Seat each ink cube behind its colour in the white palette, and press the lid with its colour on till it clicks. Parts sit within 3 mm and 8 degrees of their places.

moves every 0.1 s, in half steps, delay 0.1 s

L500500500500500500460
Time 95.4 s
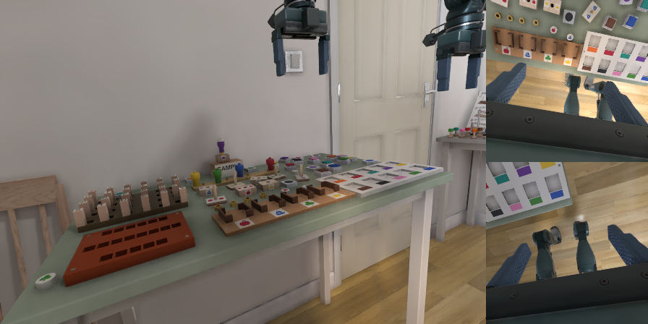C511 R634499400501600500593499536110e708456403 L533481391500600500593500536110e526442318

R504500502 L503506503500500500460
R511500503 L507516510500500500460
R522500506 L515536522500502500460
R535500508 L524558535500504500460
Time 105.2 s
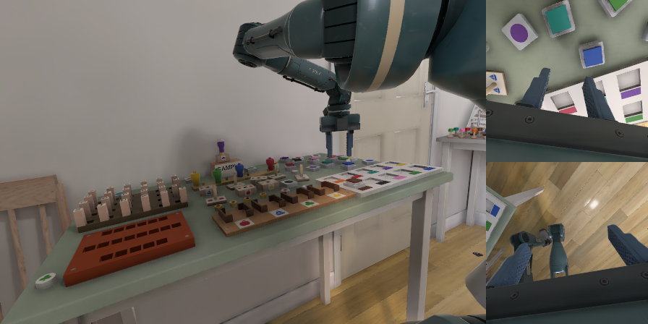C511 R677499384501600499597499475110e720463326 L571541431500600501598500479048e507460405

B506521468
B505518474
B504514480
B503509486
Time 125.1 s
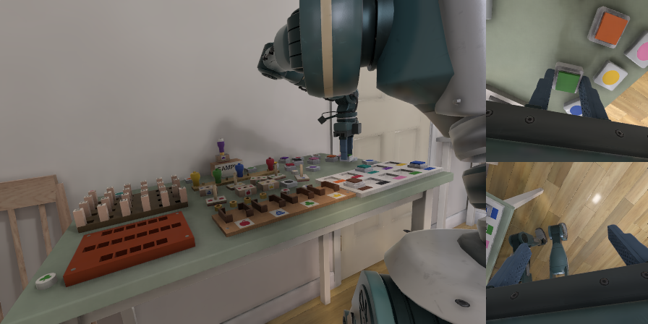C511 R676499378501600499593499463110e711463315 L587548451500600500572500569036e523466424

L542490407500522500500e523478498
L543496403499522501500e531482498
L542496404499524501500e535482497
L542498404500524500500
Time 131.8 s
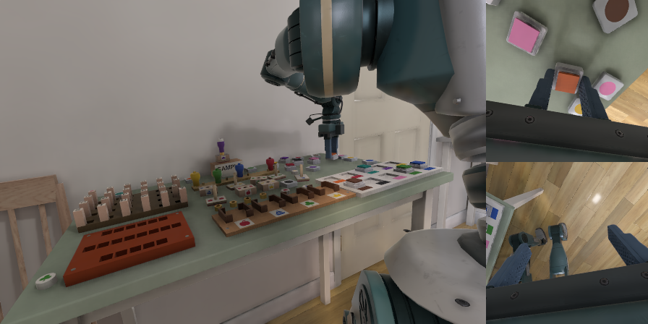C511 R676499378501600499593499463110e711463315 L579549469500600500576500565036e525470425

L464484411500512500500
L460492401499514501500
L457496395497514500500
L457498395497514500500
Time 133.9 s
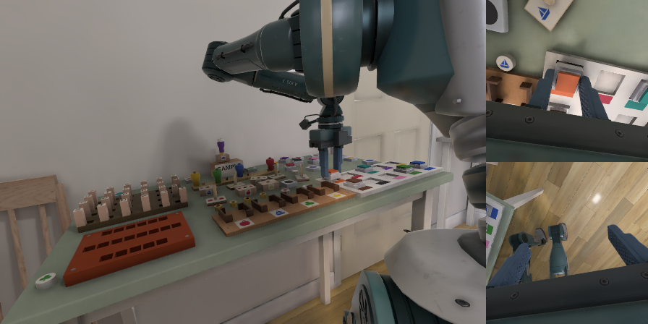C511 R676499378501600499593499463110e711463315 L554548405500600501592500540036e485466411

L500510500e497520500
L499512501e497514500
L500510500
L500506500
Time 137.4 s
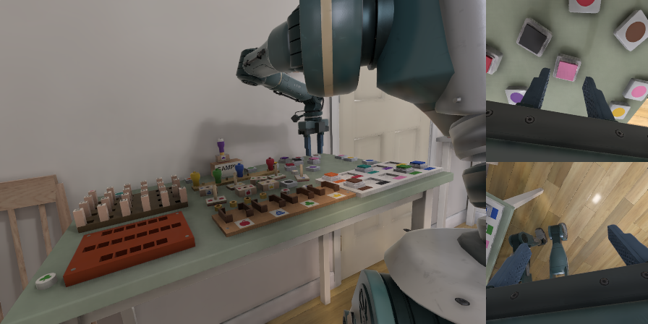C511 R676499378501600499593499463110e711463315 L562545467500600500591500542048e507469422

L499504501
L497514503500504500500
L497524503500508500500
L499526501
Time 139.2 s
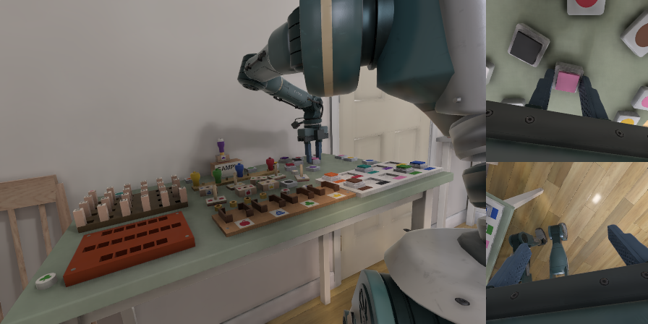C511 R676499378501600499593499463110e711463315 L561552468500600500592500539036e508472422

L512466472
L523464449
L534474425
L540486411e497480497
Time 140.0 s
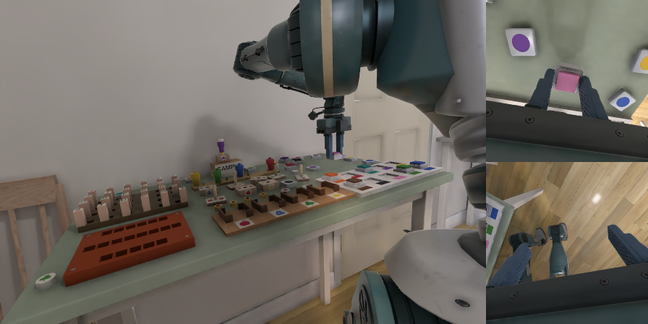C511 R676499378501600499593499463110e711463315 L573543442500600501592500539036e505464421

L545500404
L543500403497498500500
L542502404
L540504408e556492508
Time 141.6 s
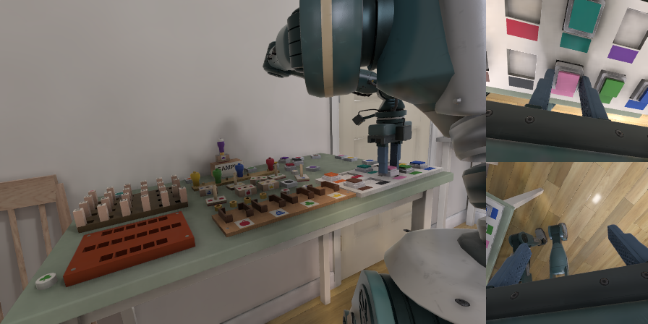C511 R676499378501600499593499463110e711463315 L592548401500600500592500539036e527465424

L500512500
L500510500
L500506500
hold
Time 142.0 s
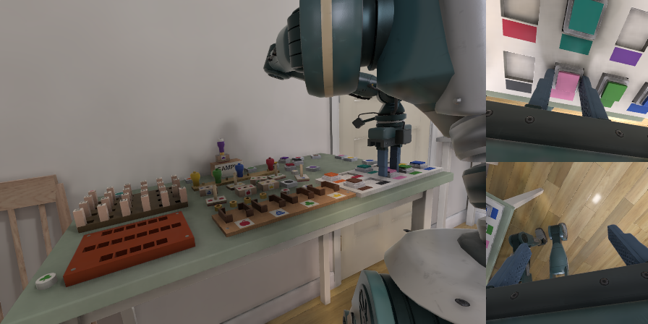C511 R676499378501600499593499463110e711463315 L592550401500600500592500539036e527466425

hold
L500500500
hold
hold
hold
L500500500500500500512
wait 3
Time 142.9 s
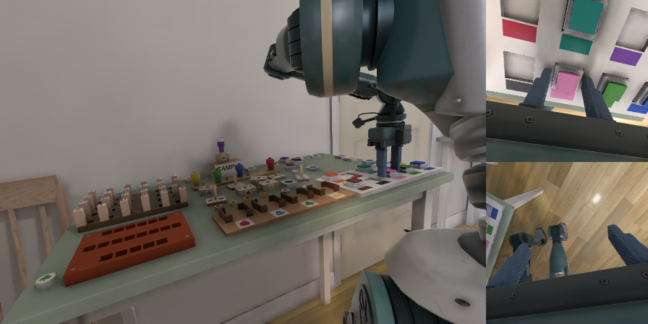C511 R676499378501600499593499463110e711463315 L592550401500600500592500539048e527466425

L500496500
L500486500
L496472504
L482456516500502500500
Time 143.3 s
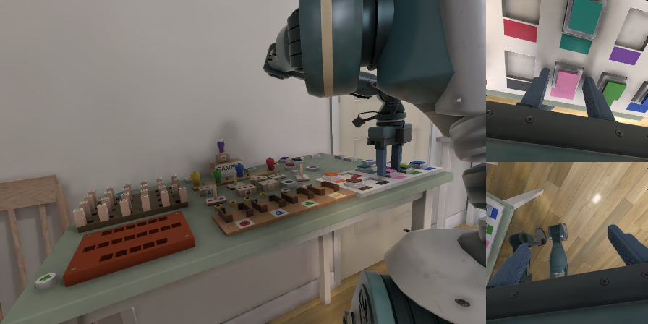C511 R676499378501600499593499463110e711463315 L592549401500600500592500539048e527465424

L465450533500506500500
L443458553500510500500
L427472568500512500500
L419480575500514500500
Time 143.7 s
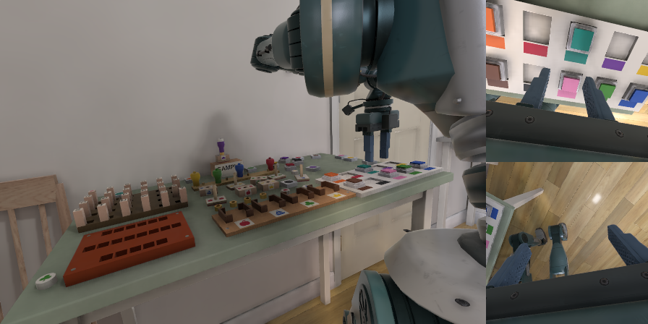C511 R676499378501600499593499463110e711463315 L584540408500600500594500535048e515461423

L418484576500514500500e411496468
L417488575501514501500
L418488576501514501500
L419488575500516503500
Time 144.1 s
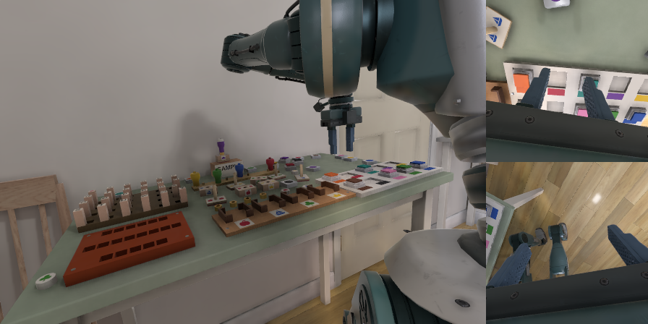C511 R676499378501600499593499463110e711463315 L567536424501600500597499526048e495461416

L419486575500516500500
L419486575500514500500
L421492573501514501500e467502476
L428504567501514501500
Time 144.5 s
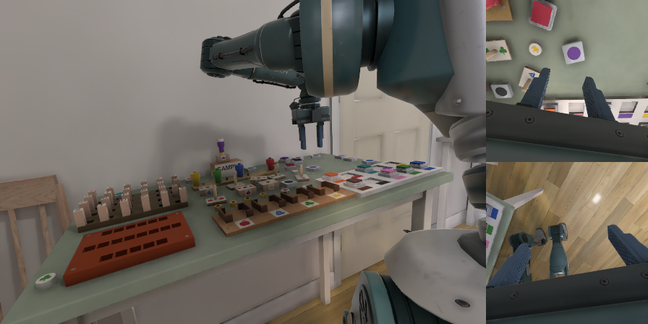C511 R676499378501600499593499463110e711463315 L549533440501600500599499515048e482464409

L443522553501512501500
L462548533501510501500
L481558518501506501500
L493546507500504500500
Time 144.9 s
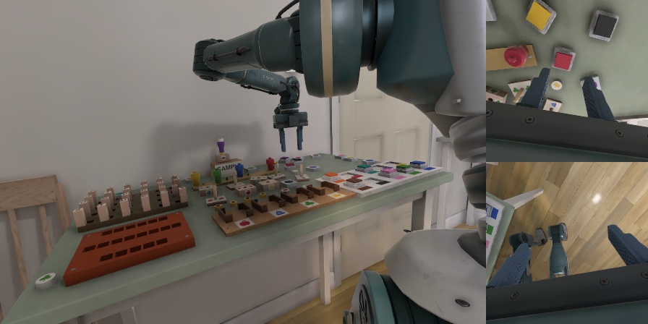C511 R676499378501600499593499463110e711463315 L536538451500600500600500506048e479466407

L497528503
L500512500
hold
hold
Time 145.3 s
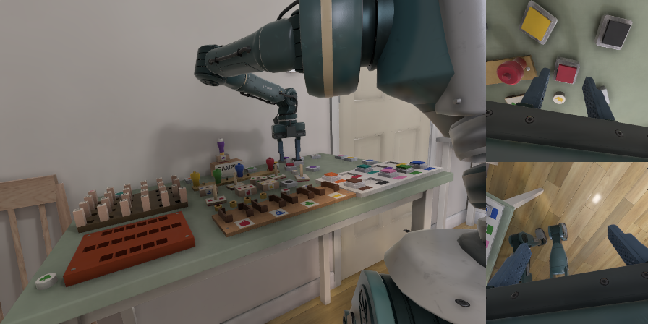C511 R676499378501600499593499463110e711463315 L535545452500600500600500504048e480468408

hold
L499510499
L497522497
L497528497
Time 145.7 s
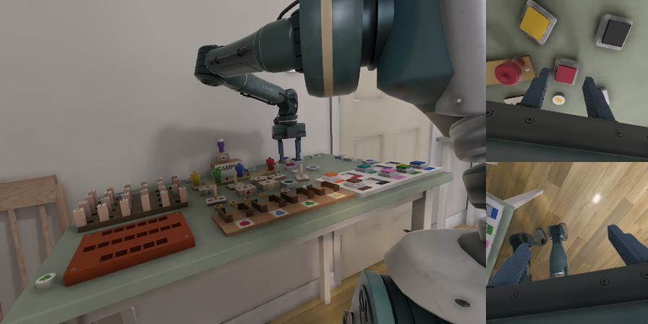C511 R676499378501600499593499463110e711463315 L535546452500600500600500504048e480468408

L499526499
L500520500
L500512500
L500504500
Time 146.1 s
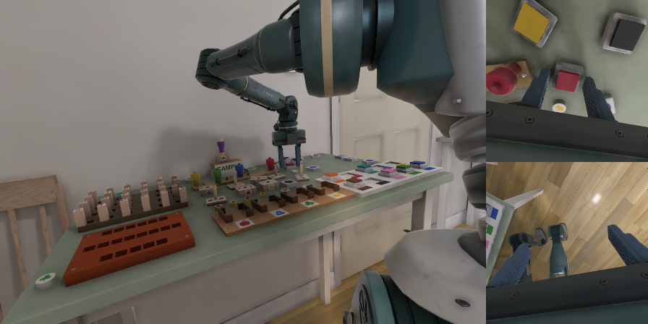C511 R676499378501600499593499463110e711463315 L535551452500600500600500504048e480470408

hold
L500500500500500500479
hold
hold
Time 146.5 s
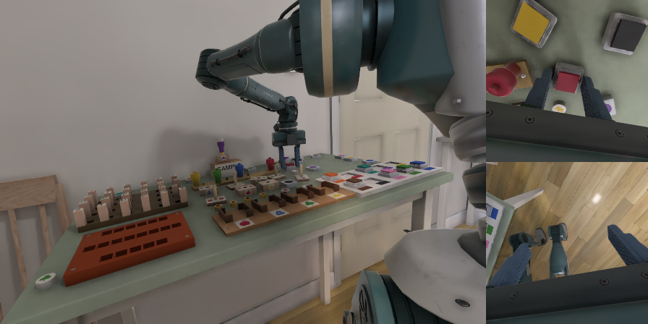C511 R676499378501600499593499463110e711463315 L535552452500600500600500504038e480470408

hold
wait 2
L501490499
L507480499
L528474495500496500500
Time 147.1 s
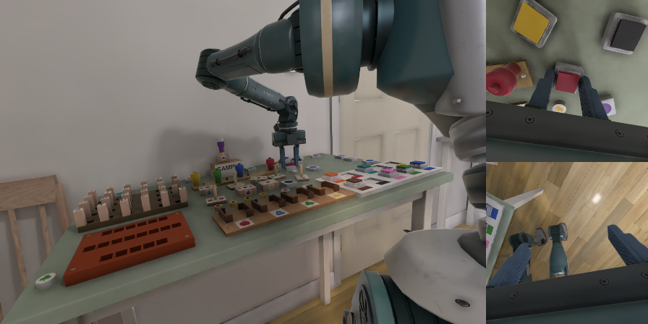C511 R676499378501600499593499463110e711463315 L535551452500600500600500504036e480470408

L554476488500490500500e529480519
L576482476500486500500
L586488464500484500500
L584494449500482500500
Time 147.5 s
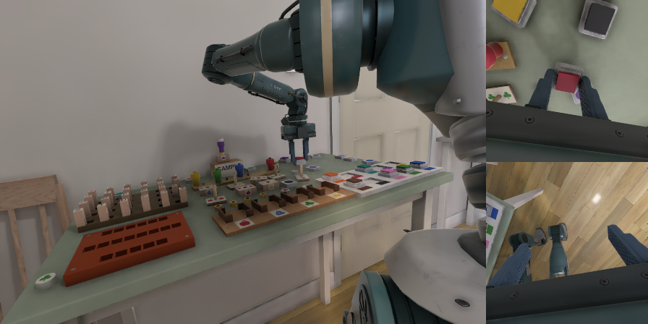C511 R676499378501600499593499463110e711463315 L546546449500600500599500510036e486467412

L576498441500480500500
L565498429499480499500
L555496419499482499500
L540498414500482500500e522488509
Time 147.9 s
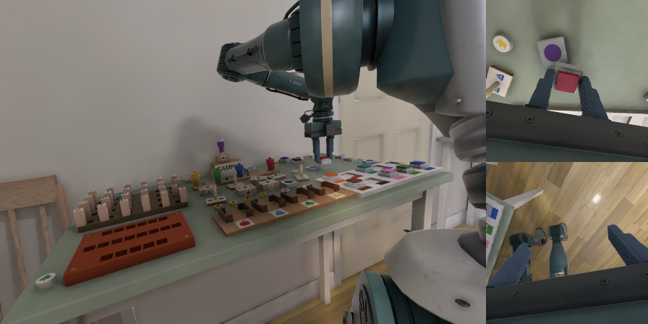C511 R676499378501600499593499463110e711463315 L562545436500600500597500525036e494466417

L527500412500482500500e521490508
L516504420499484499500e513496505
L507508437499488499500
L503512459
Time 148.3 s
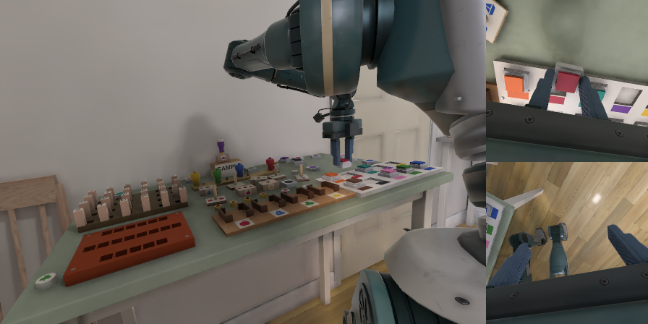C511 R676499378501600499593499463110e711463315 L569545418500600501593500537036e499464419

L501512477
L500506492
L500502497
hold
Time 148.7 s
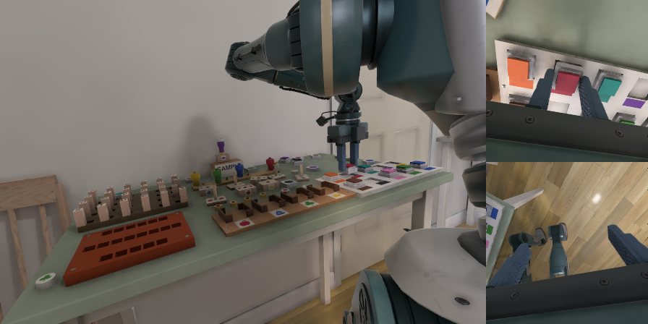C511 R676499378501600499593499463110e711463315 L569547412500600500592500539036e500465419

hold
L499504499500498500500
L499508499
L499512499
L500512500
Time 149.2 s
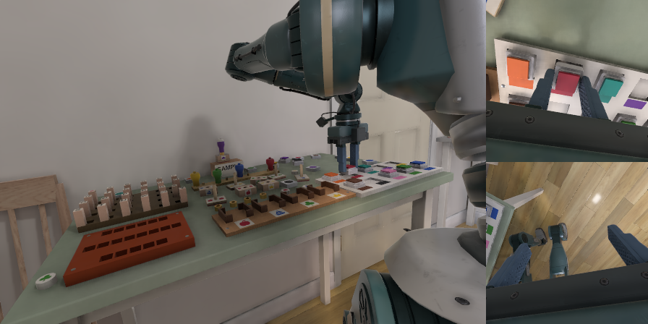C511 R676499378501600499593499463110e711463315 L569548412500600500592500540036e500465419

L500512500
L500510500
L500506500
hold
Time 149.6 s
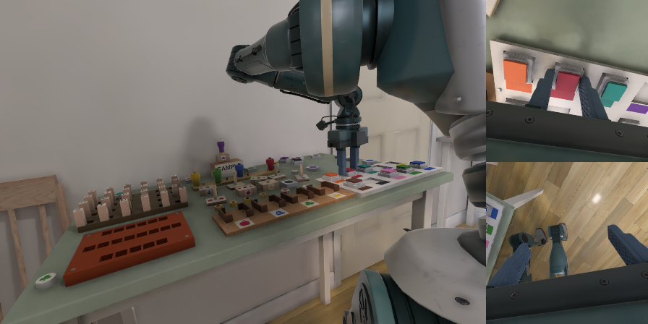C511 R676499378501600499593499463110e711463315 L569551412500600500592500540036e500467419

hold
L500502500500500500512
hold
hold
hold
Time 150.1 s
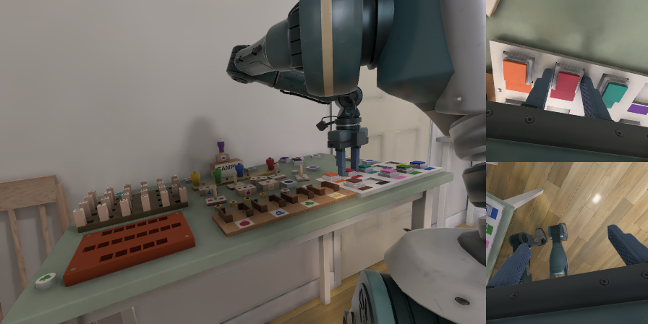C511 R676499378501600499593499463110e711463315 L569551412500600500592500540046e501467420

L500492500
L500480500
L498470510500502500500
L492464527500504500500
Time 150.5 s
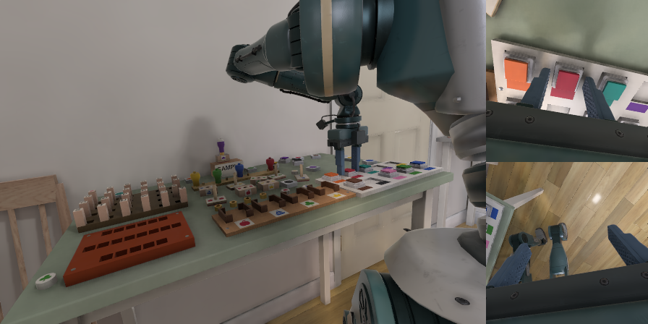C511 R676499378501600499593499463110e711463315 L569549412500600500592500540048e500466419

L480468552500508500500
L469478578500512500500
L461490596500516500500
L461496602500518500500e479500489
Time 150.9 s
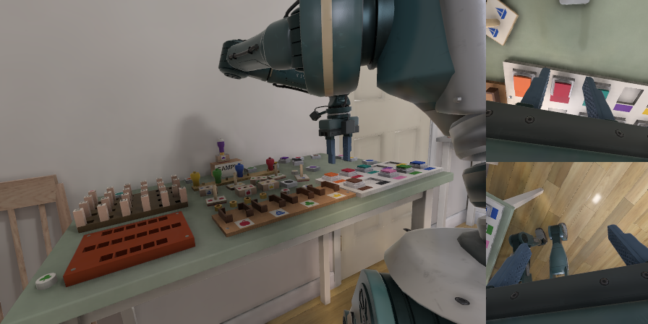C511 R676499378501600499593499463110e711463315 L565542422500600500594500534048e494464416

L461500602500518500500e493500495
L462500603501518501500
L461500602501518501500
L459500603501520501500
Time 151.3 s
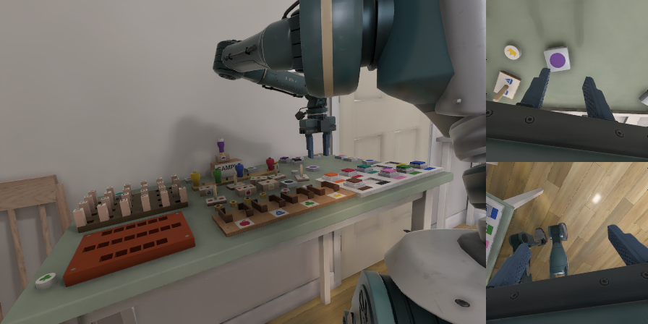C511 R676499378501600499593499463110e711463315 L557542444500600500598500522048e492465415

L462504595501518501500
L470508580500514500500
L477510560501510499500
L487514536
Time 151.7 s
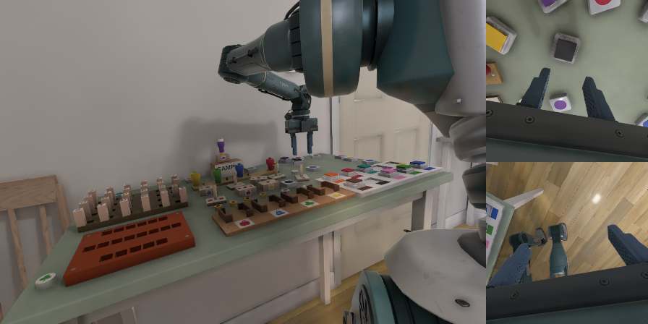C511 R676499378501600499593499463110e711463315 L549543465500600499600500509048e495467417

L492512518501502501500
hold
hold
hold
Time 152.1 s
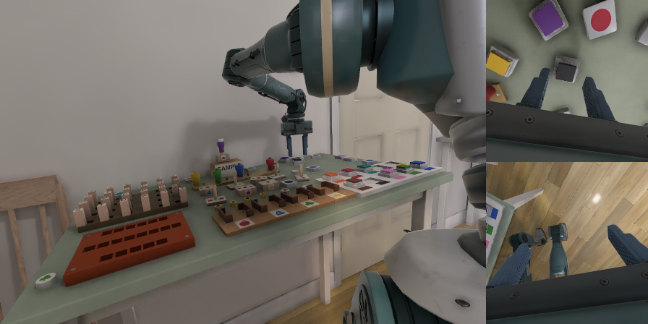C511 R676499378501600499593499463110e711463315 L546545470500600499600500507048e497469418

L499510501
L496522501
L497528500
L499526499
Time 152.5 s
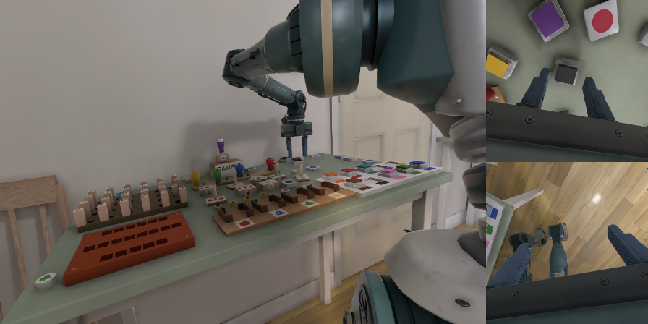C511 R676499378501600499593499463110e711463315 L546547470500600500600500507048e497470418

L500520500
L500512500
L500506500
hold
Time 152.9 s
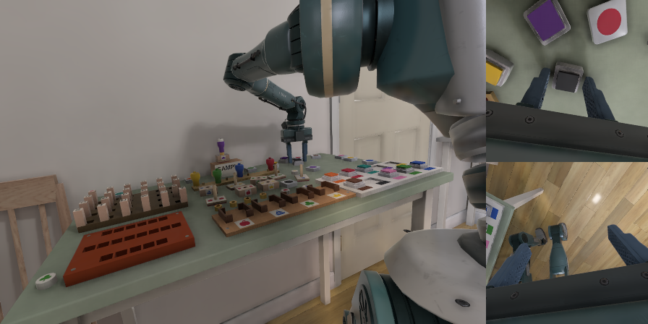C511 R676499378501600499593499463110e711463315 L546552470500600500600500507048e498472419

hold
L500500500500500500479
hold
hold
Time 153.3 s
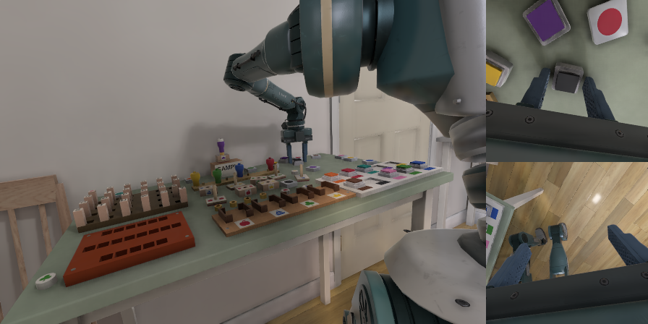C511 R676499378501600499593499463110e711463315 L546552470500600500600500507043e498472419

hold
hold
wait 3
L501488499
L503476494
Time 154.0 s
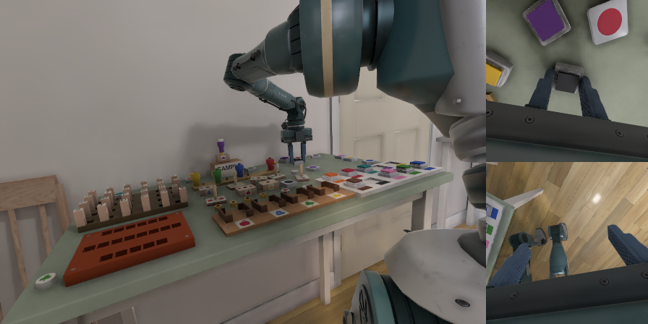C511 R676499378501600499593499463110e711463315 L546552470500600500600500507036e498472419

L509466475500496500500e489476494
L519466453500494500500
L530472429500492500500
L534484414500488500500
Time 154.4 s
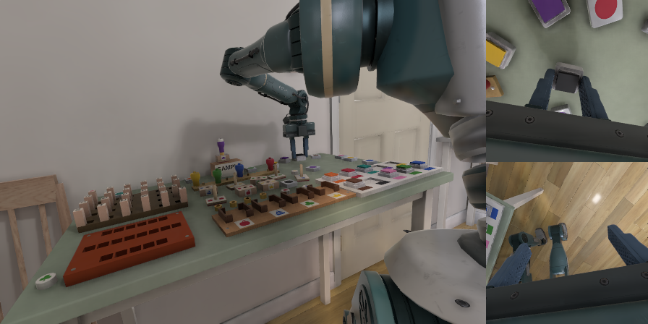C511 R676499378501600499593499463110e711463315 L548545464500600500600500509036e495468417

L538494405499486499500
L539498404499488499500
L539500404499488501500
L539502404499488501500e510490505
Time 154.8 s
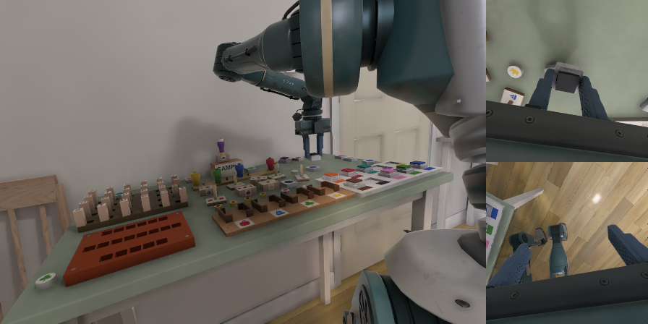C511 R676499378501600499593499463110e711463315 L556543445500600501598500518036e491466415

L538502405499488499500e517488506
L539500407499486499500
L539500407499486499500
L539500404497488500500
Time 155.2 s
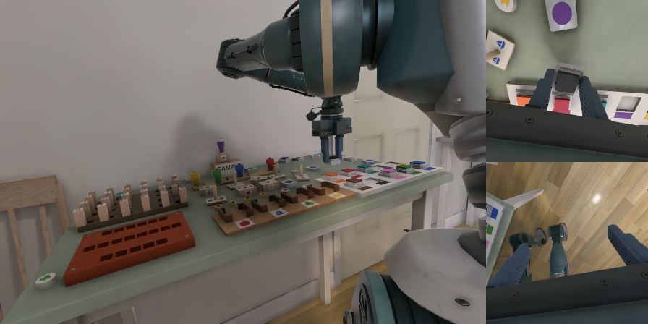C511 R676499378501600499593499463110e711463315 L564543424500600501596500527036e495463416

L538502405499488501500
L537504411500488500500
L533510423499490499500
L526514437499492499500
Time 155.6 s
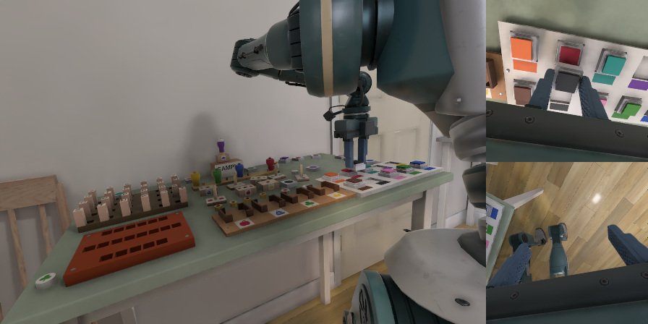C511 R676499378501600499593499463110e711463315 L573544404499600500593500536036e505463421

L516516461e541504509
L508516479
hold
hold
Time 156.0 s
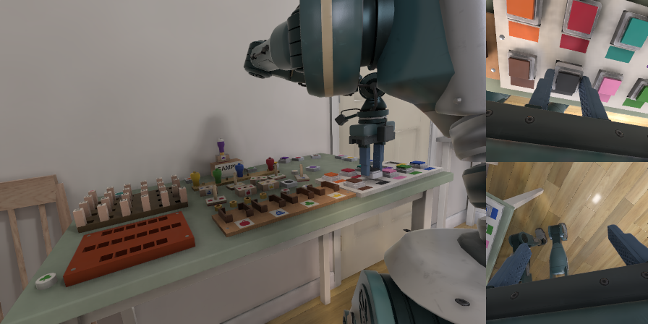C511 R676499378501600499593499463110e711463315 L577547394500600500592500539036e513464423

L500500500
hold
hold
L500504500
L501508501
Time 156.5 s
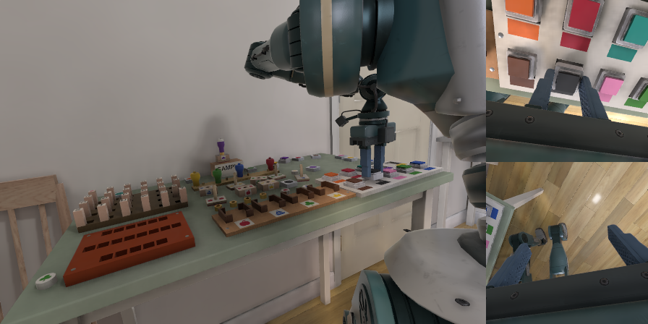C511 R676499378501600499593499463110e711463315 L577547394500600500592500539036e513465423

L501512501
L500512500
L500512500
L500510500
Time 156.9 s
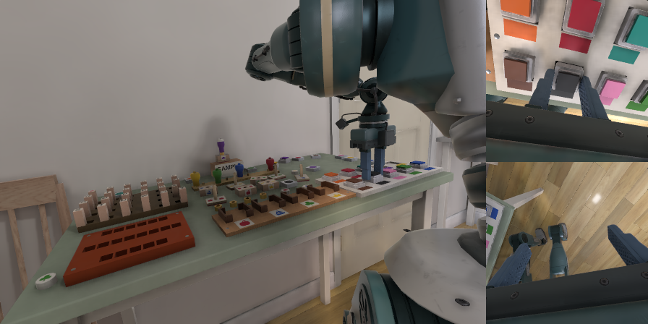C511 R676499378501600499593499463110e711463315 L577550394500600500592500539036e514466423

hold
hold
L500502500500500500512
hold
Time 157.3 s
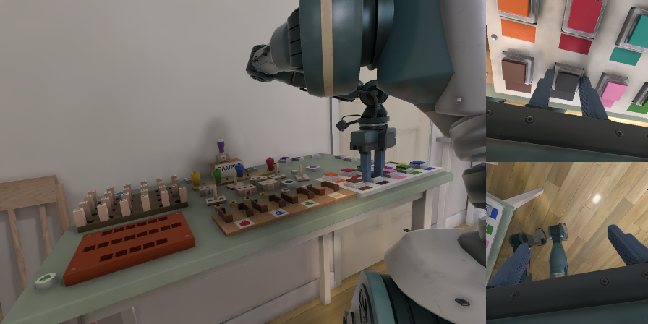C511 R676499378501600499593499463110e711463315 L577551394500600500592500539036e514467423

hold
hold
L500494500
L499482499
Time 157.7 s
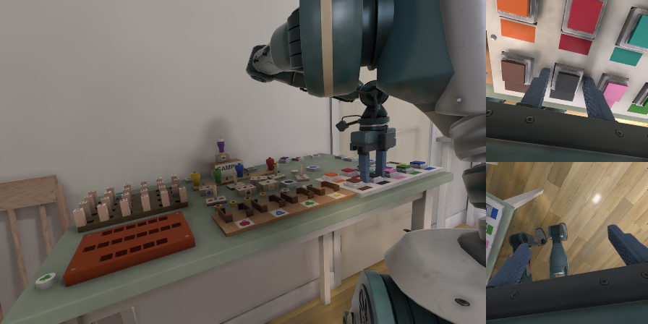C511 R676499378501600499593499463110e711463315 L577551394500600500592500539048e515467423

L498470507
L496462523500502500500
L490466548500508500500
L480478576500516500500
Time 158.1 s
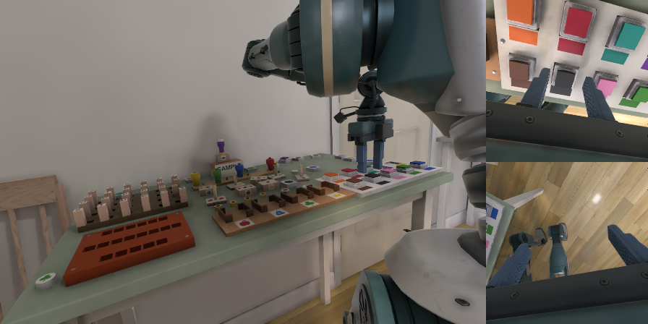C511 R676499378501600499593499463110e711463315 L576544397500600500593500538048e512464422

L472490594500522500500
L465496601500524500500
L461498599501524501500e454500483
L455500596501526501500e464502484
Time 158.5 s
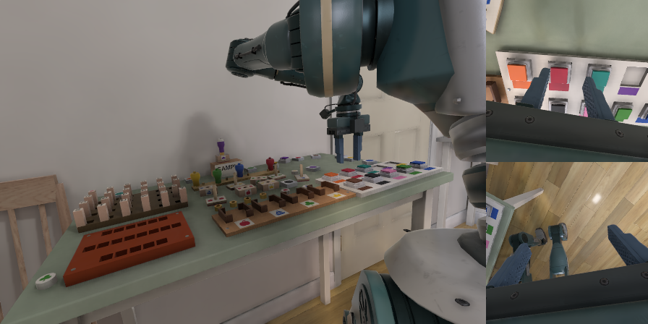C511 R676499378501600499593499463110e711463315 L570542418500600500597500523048e500463419

L448500591500526500500e462504483
L441500590500526500500e461504482
L437500585501526501500
L433500581501526501500
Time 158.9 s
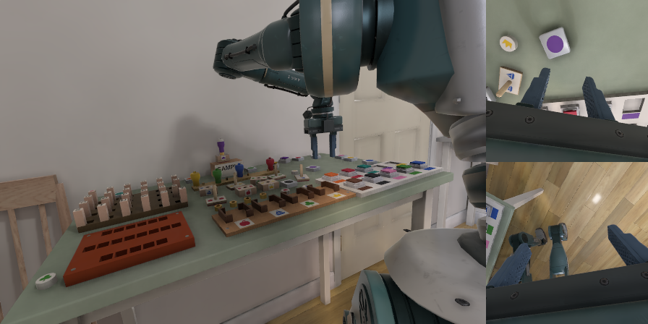C511 R676499378501600499593499463110e711463315 L558542437500600500600500504048e492464415

L428500575500526500500
L422500572501526499500
L418500568503526500500
L416502562501526501500
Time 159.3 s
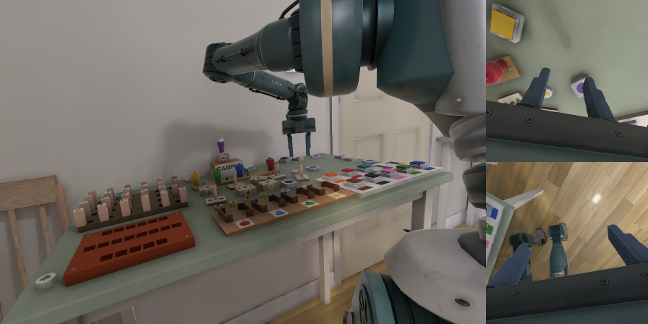C511 R676499378501600499593499463110e711463315 L542542454501600500599499485048e485466411

L420504552501522501500e483502488
L429508541501518501500
L448510529501512501500
L470512517
